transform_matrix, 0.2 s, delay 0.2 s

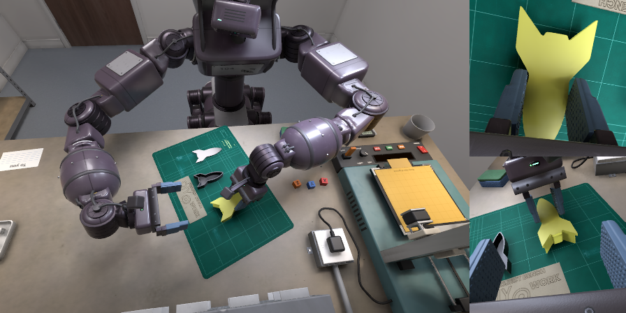R 808 -213 130, -16 96 -21, 99 17 0, 94. L 772 -58 47, 19 -41 -89, -92 -40 -1, 40. Camera 1021 -121 682, -53 10 -84, 12 99 4
right matrix: -0.037 0.986 -0.161 0.808 0.206 0.165 0.965 -0.213 0.978 0.002 -0.209 0.130; gripper: 0.094
left matrix: 0.351 -0.918 0.187 0.772 -0.821 -0.397 -0.410 -0.058 0.450 -0.010 -0.893 0.047; gripper: 0.040

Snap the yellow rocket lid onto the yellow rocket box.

right matrix: -0.036 0.986 -0.161 0.808 0.206 0.165 0.965 -0.213 0.978 0.002 -0.209 0.130
left matrix: 0.351 -0.918 0.184 0.773 -0.823 -0.397 -0.406 -0.059 0.446 -0.009 -0.895 0.035; gripper: 0.001
